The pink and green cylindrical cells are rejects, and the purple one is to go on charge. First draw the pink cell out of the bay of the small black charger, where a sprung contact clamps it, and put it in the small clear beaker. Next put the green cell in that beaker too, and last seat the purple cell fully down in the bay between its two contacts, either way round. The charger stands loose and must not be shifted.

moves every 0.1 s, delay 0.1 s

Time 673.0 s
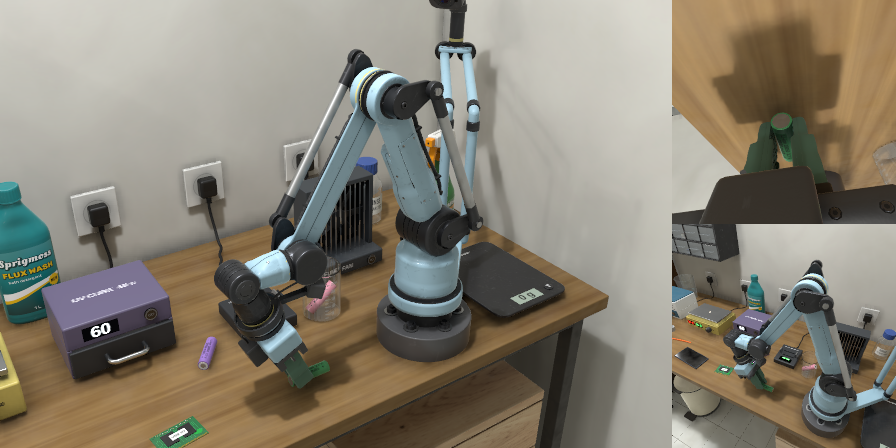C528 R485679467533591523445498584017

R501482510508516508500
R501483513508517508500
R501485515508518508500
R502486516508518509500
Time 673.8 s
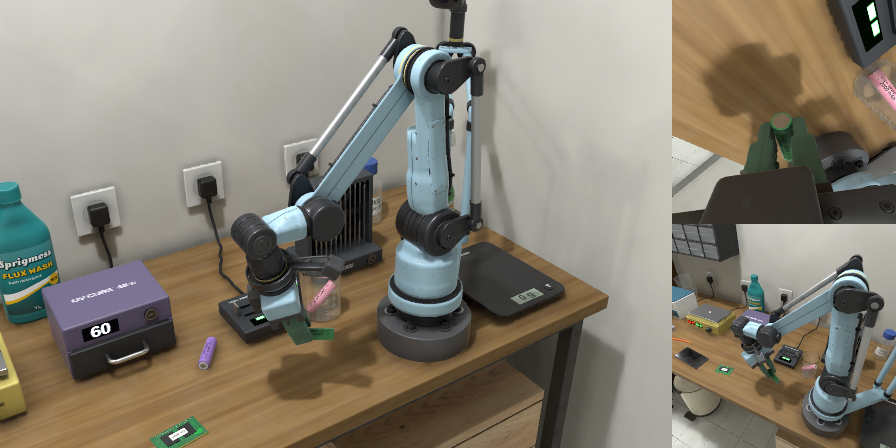C528 R486666477525592529492472596017

R502488518507517510500
R502489518507517510500
R502489518507518510500
R503490518506518510500
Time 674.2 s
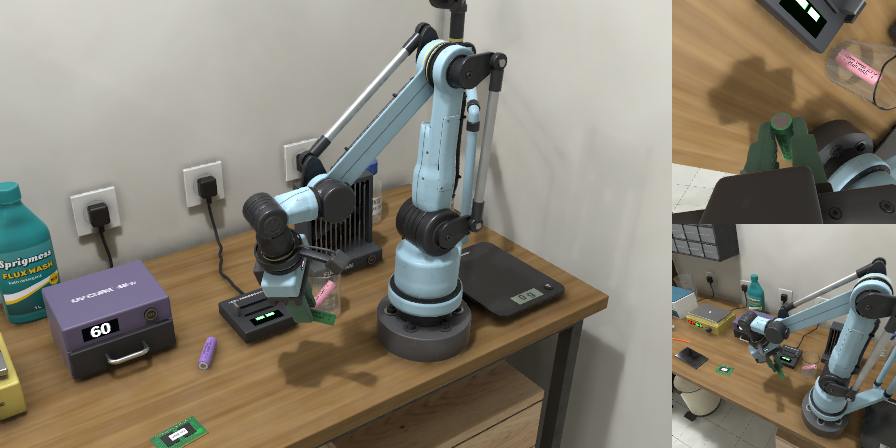C528 R487661484520593532519464591017

R502489519506518510500
R502490519506518510500
R502490519506518511500
R503490519505517511500
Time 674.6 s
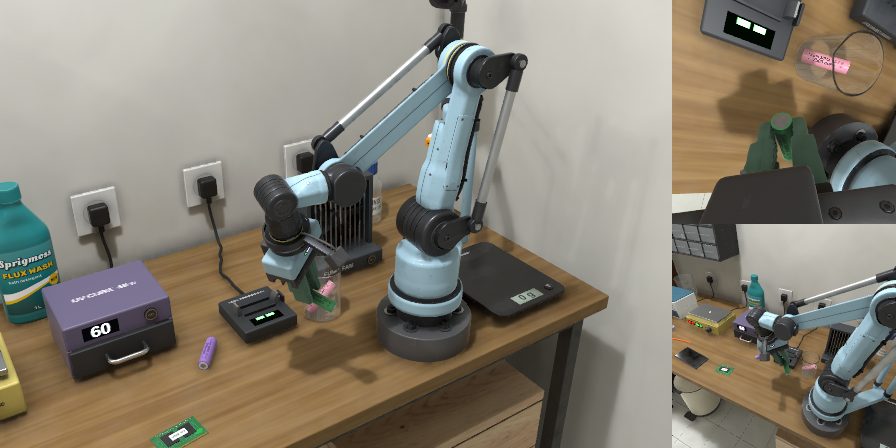C528 R488657491515592536546461580017

R503490519505517511500
R503491519505518511500
R503491520505518511500
R502492520504518512500
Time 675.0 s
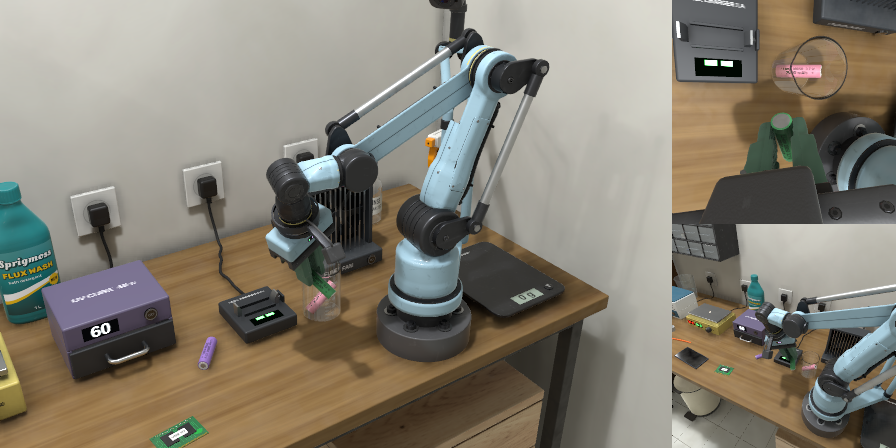C528 R489653498511592538566464566017

R502492520504517512500
R503492520504517512500
R503492520504517512500
R503493520503518512500
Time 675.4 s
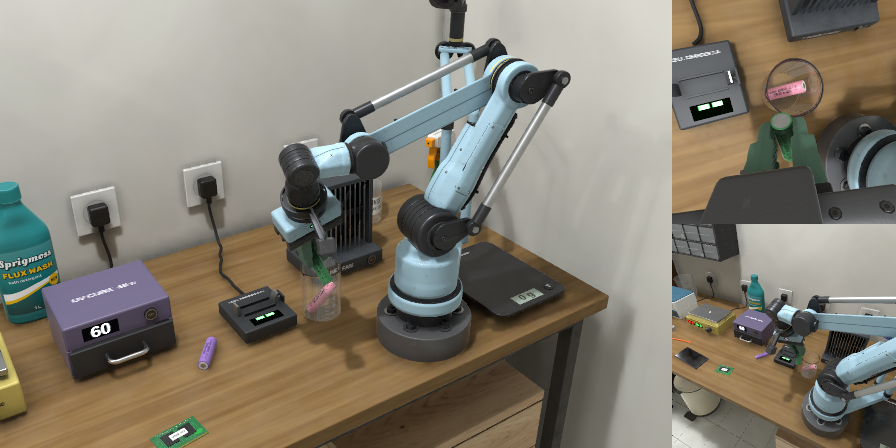C528 R490650507506591542586475543017

R502494520503517512500
R502496520503517512500
R503498518503516511500
R503499516502514510500
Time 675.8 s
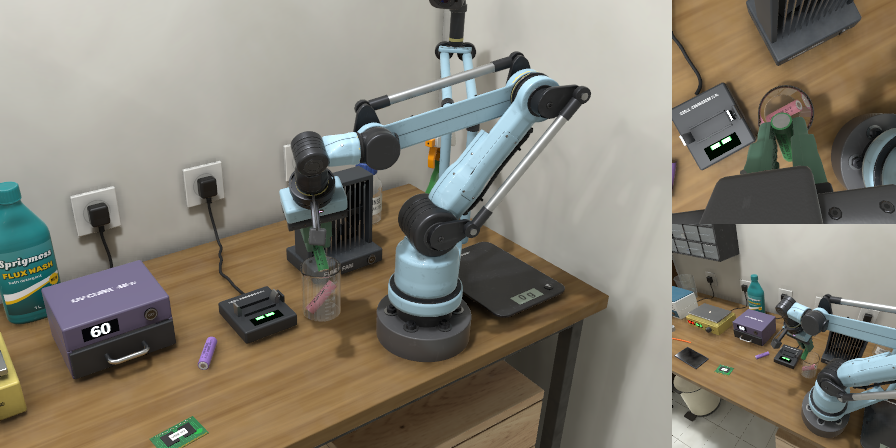C528 R491648514501590544597489520017

R501500512502511508500
R501501508501507505500
R500501503501503503500
R500500501
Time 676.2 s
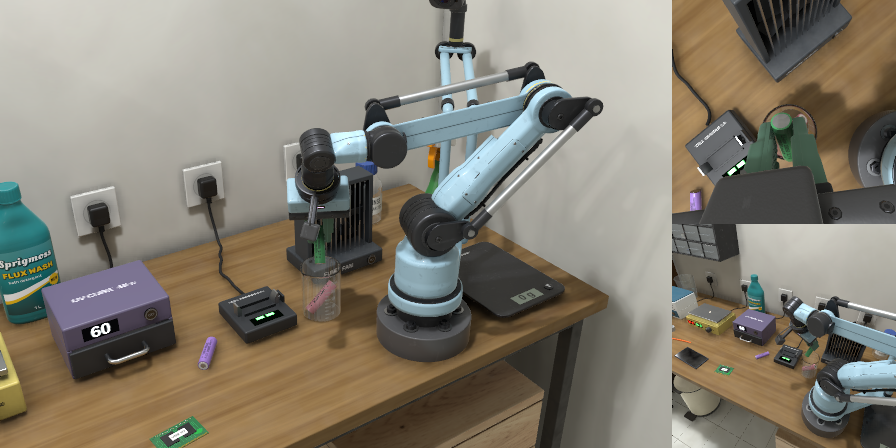C528 R492647519499589547600499505017

hold
hold
R500504500
R501509500
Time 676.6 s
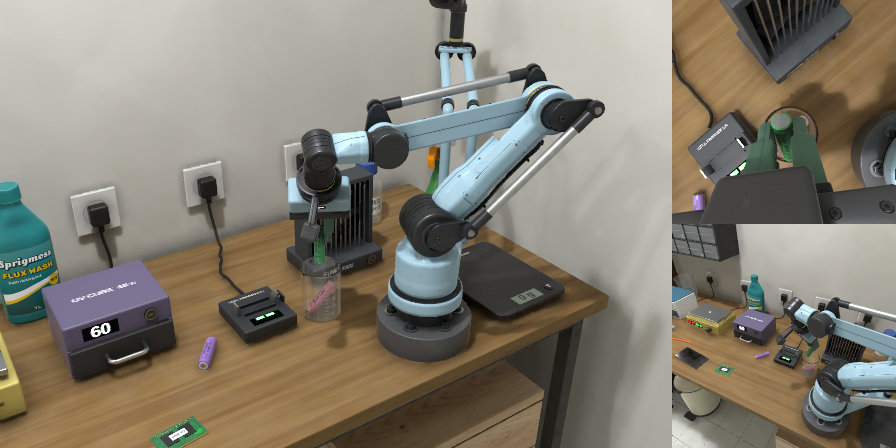C528 R492648520498588547600501504017

R500518500
R500525500
R500530500499500499500
R500530500
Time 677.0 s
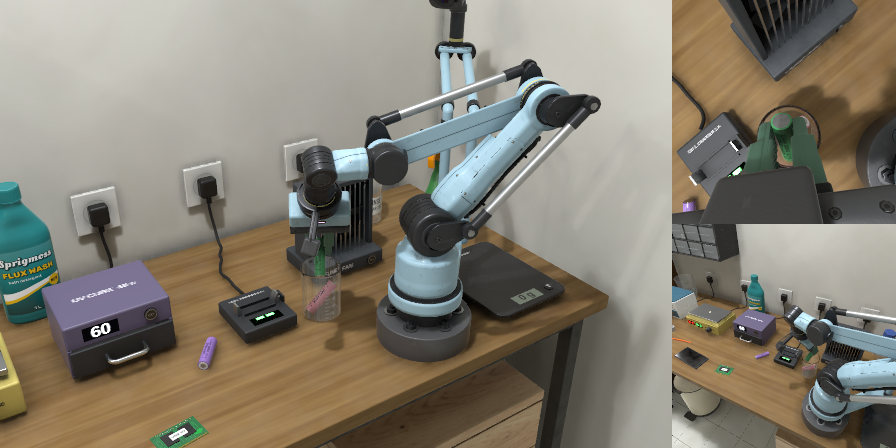C528 R492655520498588547600500504017

R500527501496500500500
R500522501494500500500
R500515500493500500500
R499509500495500500510
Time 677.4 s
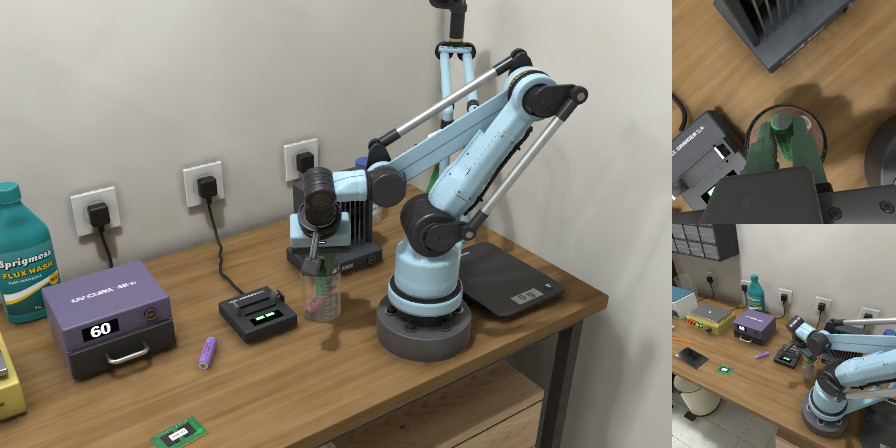C528 R492666520498591542600500504017

R500504500497500500504
hold
hold
hold
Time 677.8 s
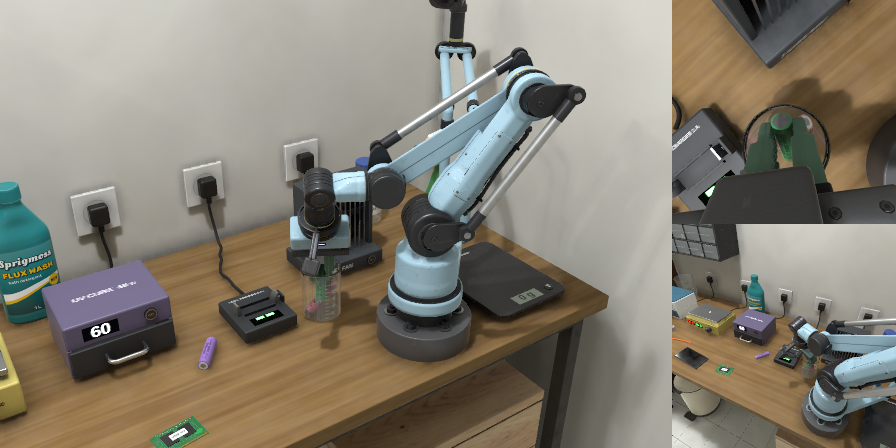C528 R492667520498592539600500504018

hold
hold
hold
R500500500498500500500
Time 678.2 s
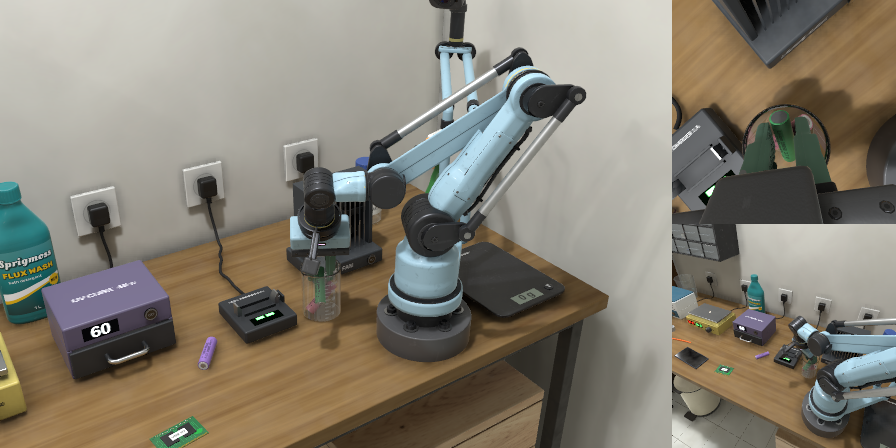C528 R492667520498592539600500504021

R500499499495500500500
R500499498490500499500
R501498497486500499500
R501496497483500499500
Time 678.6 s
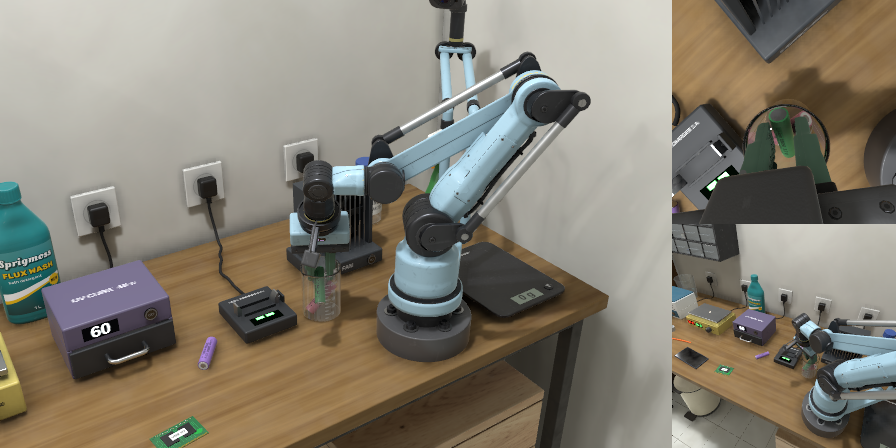C528 R492667520499595533600500504021

R500494497482500499500
R500488497484500499500
R498482497487500500500
R494477494491501501500
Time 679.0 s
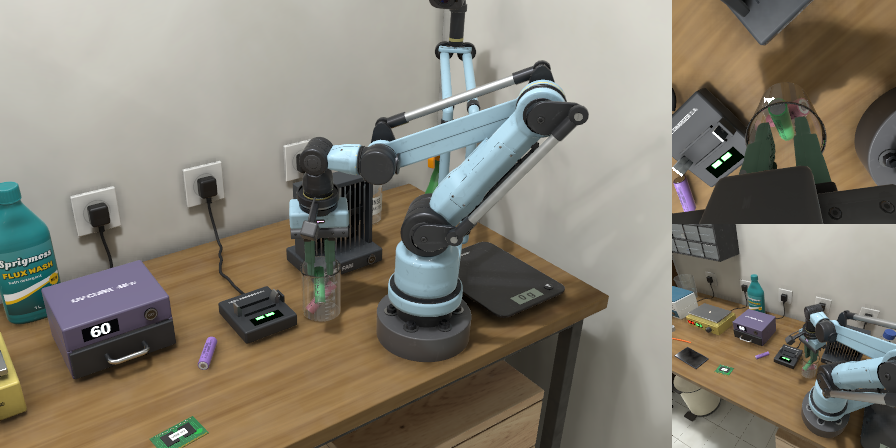C528 R492663518500600508600500504021

R486476489493501501505
R475482481493501502500
R466491474491502503512
R459503469490502504500
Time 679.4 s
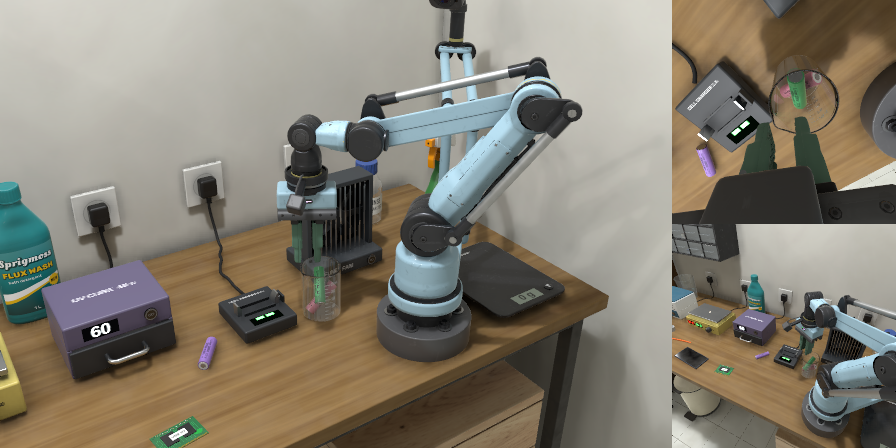C528 R485655513498600497600503503021

R455511467489503504515
R454517467488502504500
R455520467488502504500
R456523467488502504500
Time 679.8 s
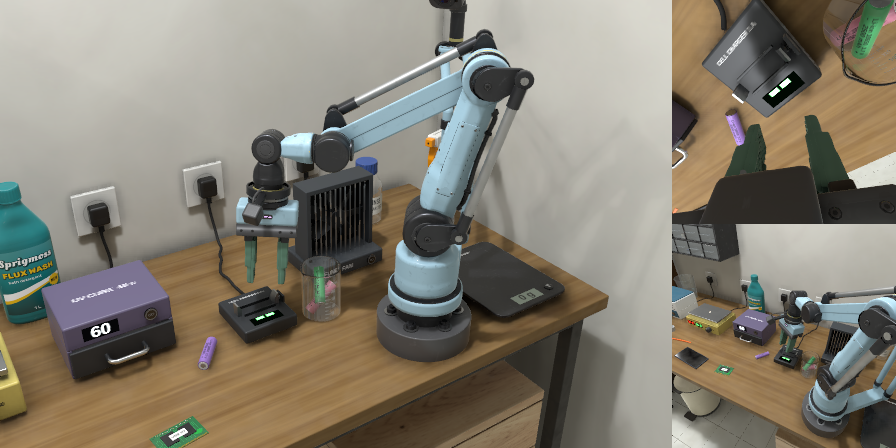C528 R468660501492598483600507499039

R457525468489503504500
R462526471489503504500
R468525475490502504500
R477521482493501503500
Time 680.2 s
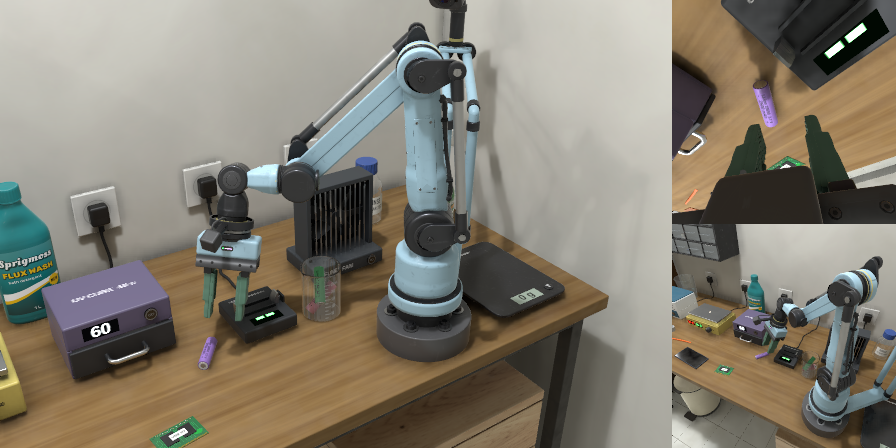C528 R452669489487594469599512494039

R486514488495501502500
R493507495
hold
R500501500
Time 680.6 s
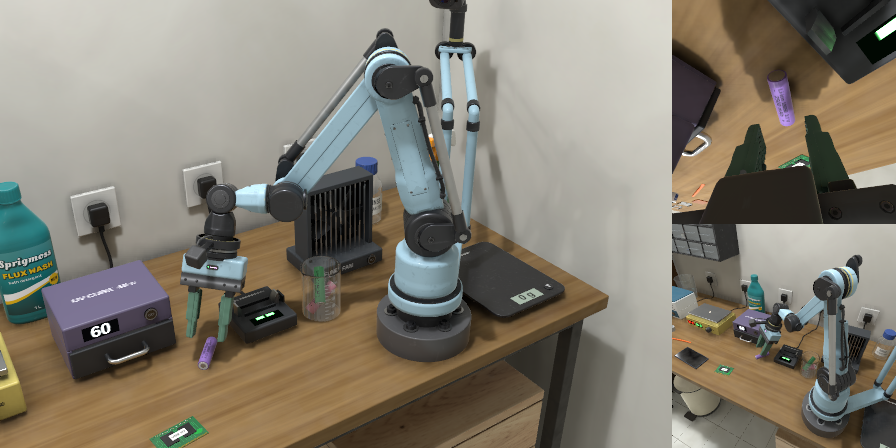C528 R447674485484592463599514492039

hold
hold
R500503500
R499507499500500500495
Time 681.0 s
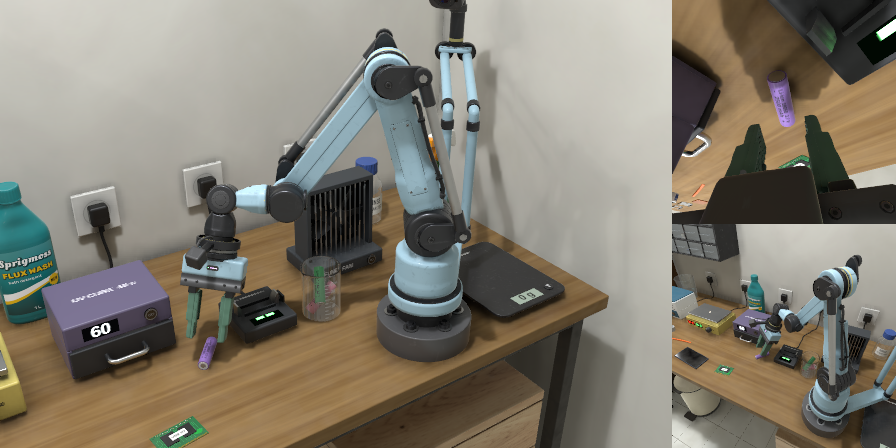C528 R447674485484592463599514492039

R499514498
R499518498500500500493
R499516498
R499511498
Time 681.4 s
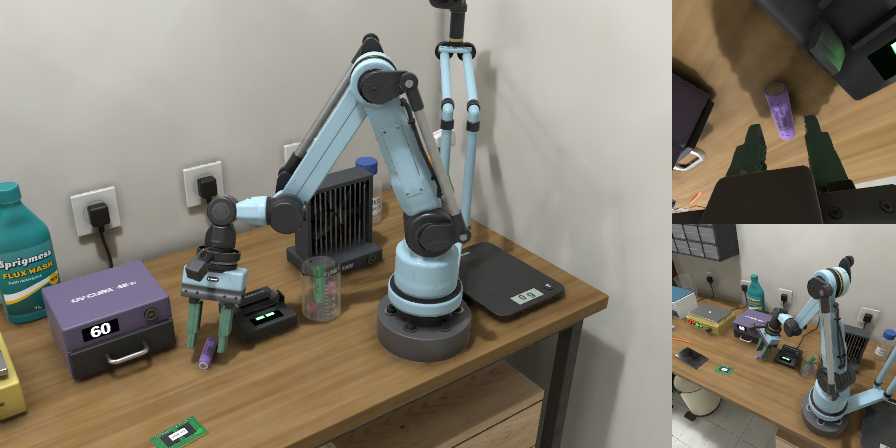C528 R446680484484592463599514492032

R500506499
R500503500
hold
hold
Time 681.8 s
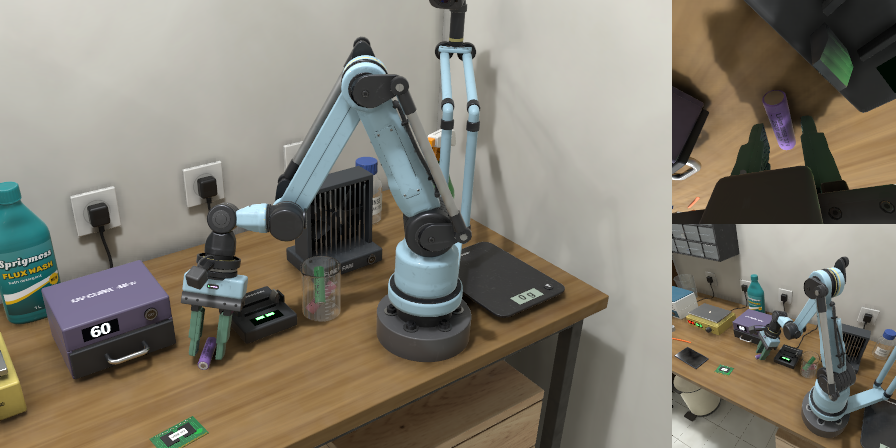C528 R446682484484592463599514492032

R500500500500500500468
hold
hold
hold
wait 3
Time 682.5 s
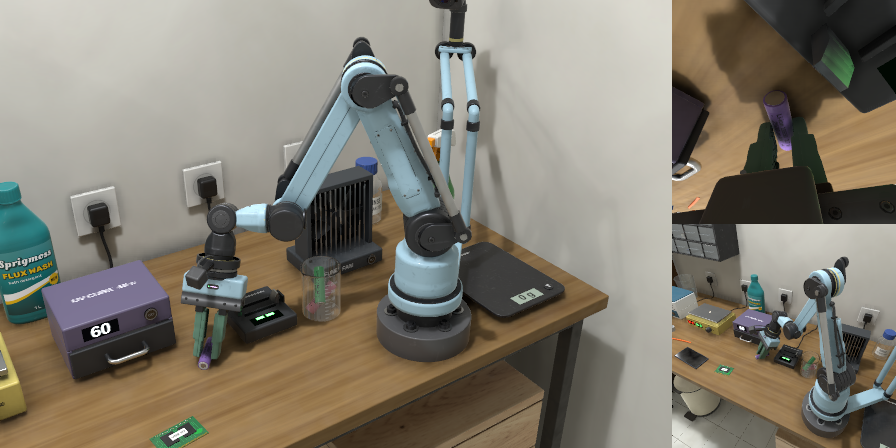C528 R446682484484592463599514492017

hold
R500497500
R500492500
R501485501500503499500
R501479502501507499500
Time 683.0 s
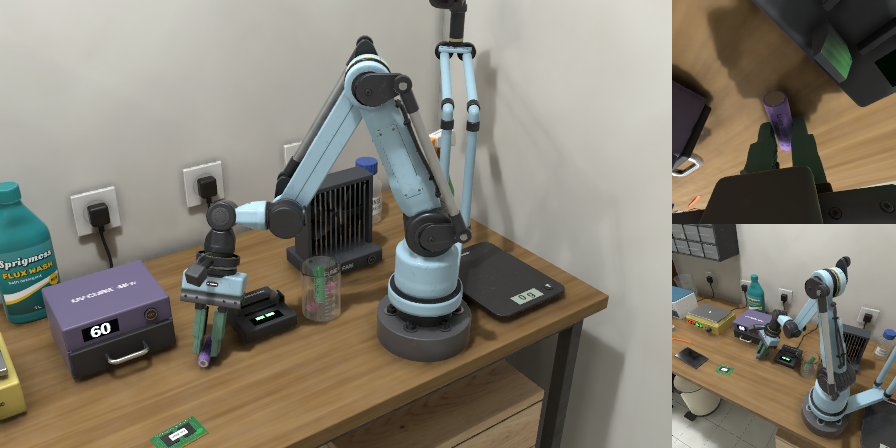C528 R446680484484592463599514492017

R502474504500512498500
R504471507500516497500
R507472512500519497500
R510475516500521497500
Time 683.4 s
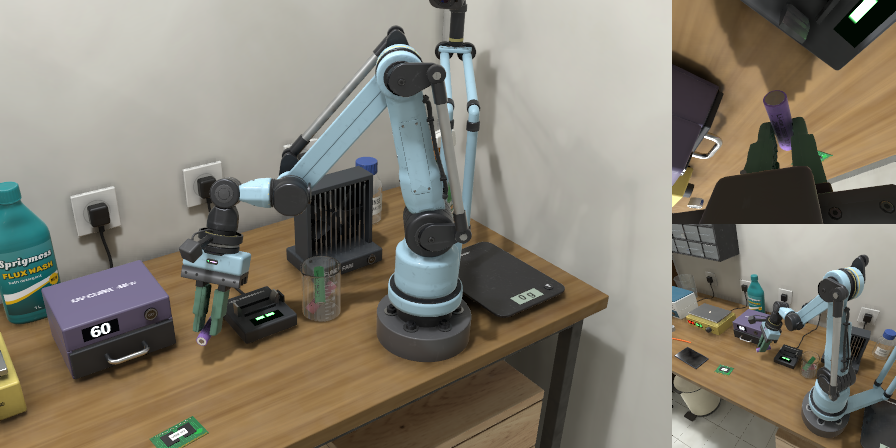C528 R447670486481592467596510475017

R512480520499522497500
R514484523499522497500
R515489525499522497500
R516493526499521498500
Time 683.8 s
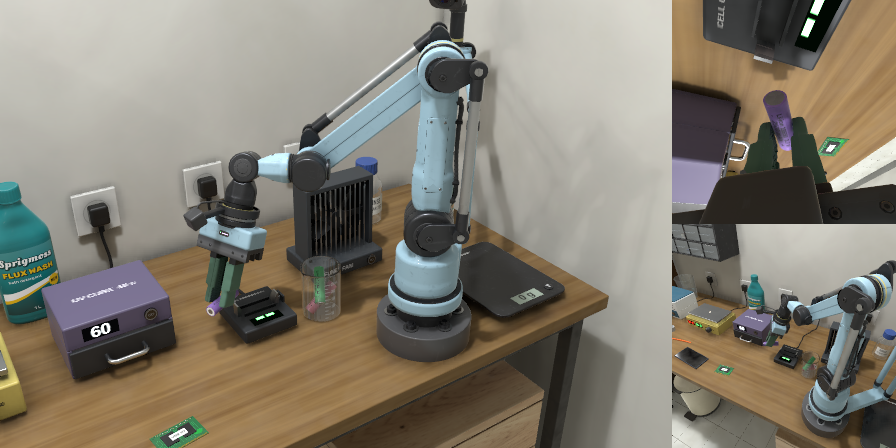C528 R453662494476593472585506448017

R516497527498521498500
R517501527498521498500
R515506524498520498500
R513511520498518499500
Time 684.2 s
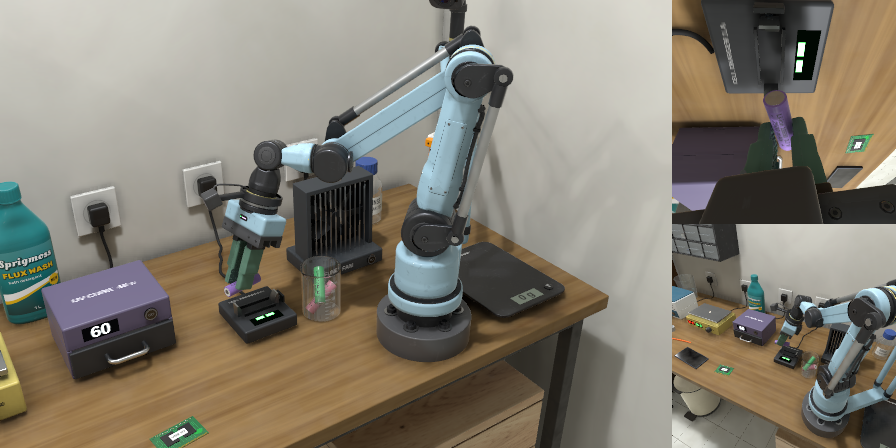C528 R458661503472593476569503428017

R509514514499513499500
R505514508499509499500
R502510504
R501506502
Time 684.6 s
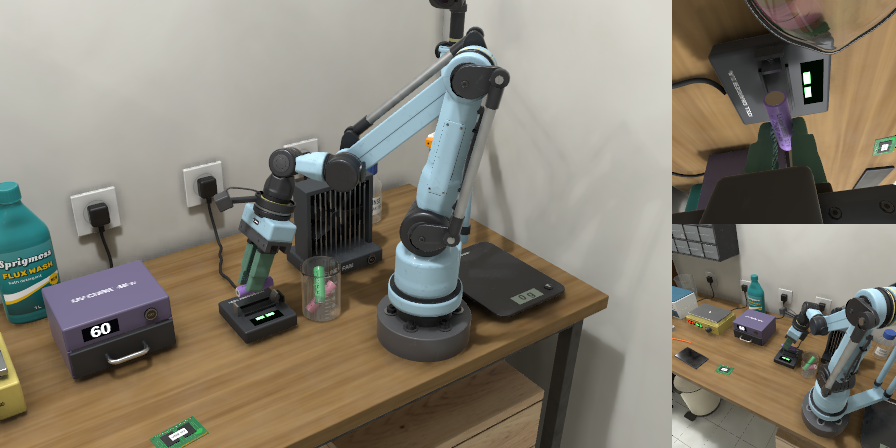C528 R462667509468593480553500415017

R500503500
hold
hold
hold
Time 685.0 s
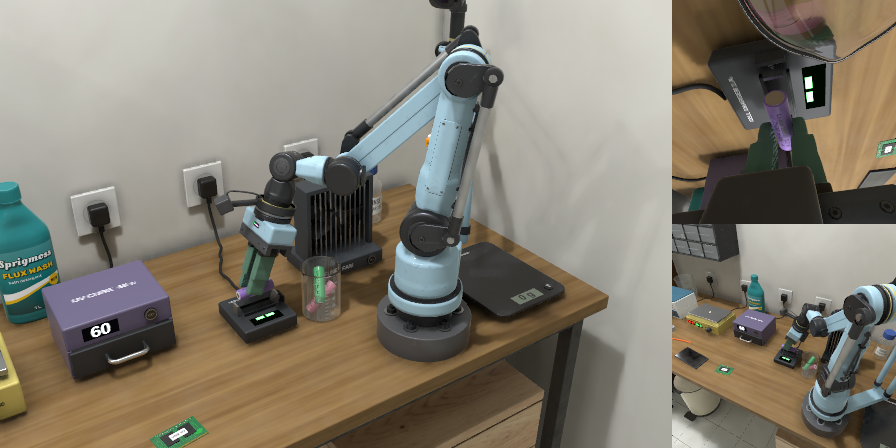C528 R462668509469593480553500415017

R500502500500500501500
R500504500
R500507500
R500509500
R500510500
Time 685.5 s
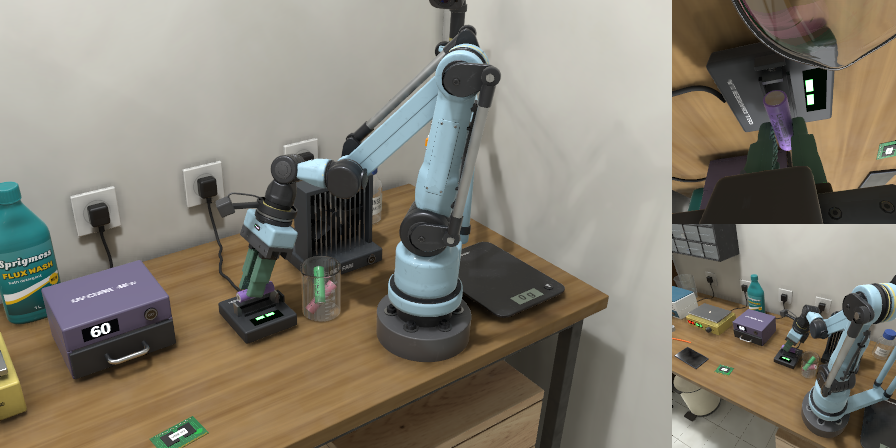C528 R462669509468593480553500415017

R500509500
R500509500
R500509500
R500507500
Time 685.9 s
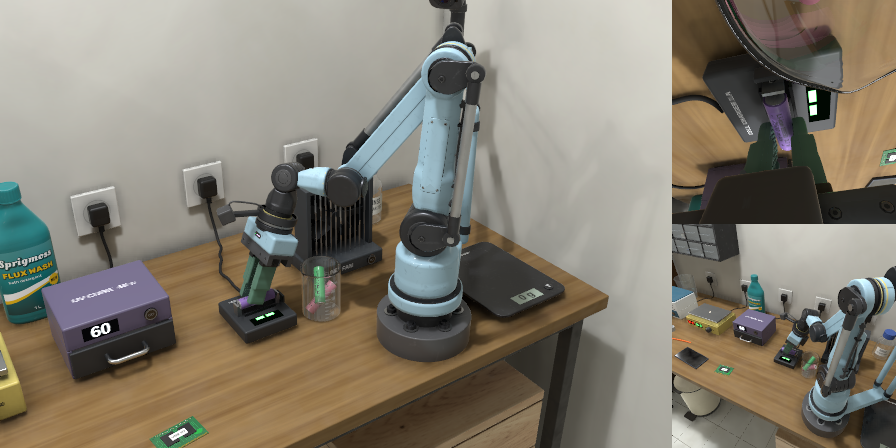C528 R462673509468593480553500415017

R500505500
hold
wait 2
R500502500500500501511
hold
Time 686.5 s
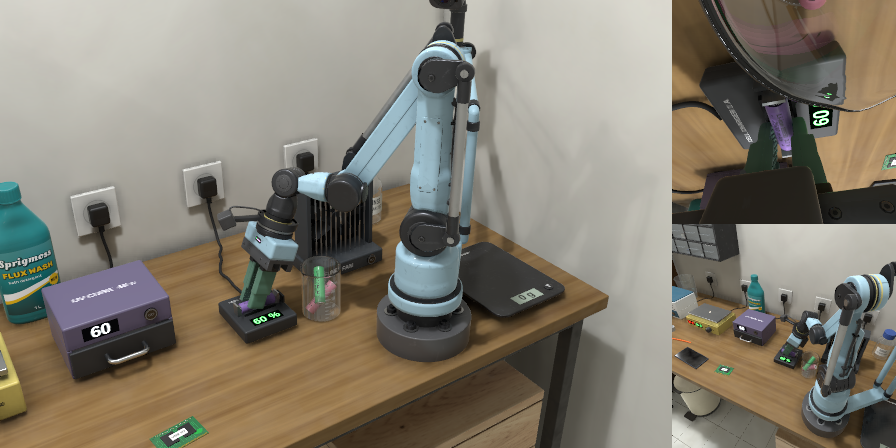C528 R462675509468593480553500415017

hold
hold
hold
hold
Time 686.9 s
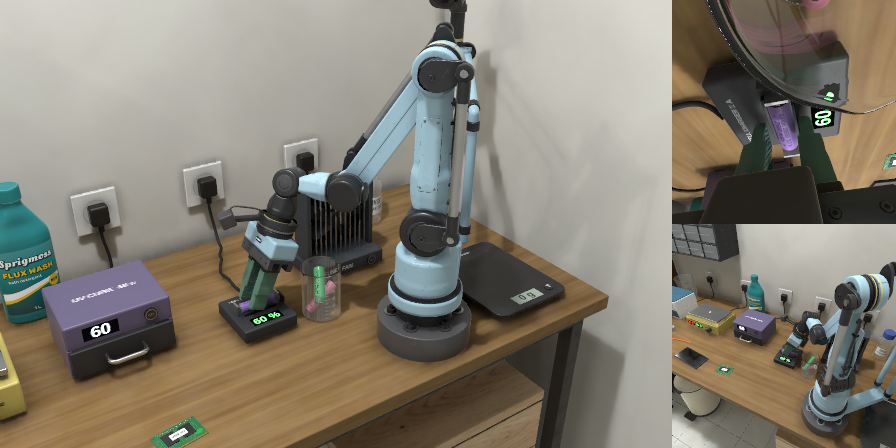C528 R462675510467592480553501415028

R500500498499500500503
R500497498
R500490499500500500505
R501480501
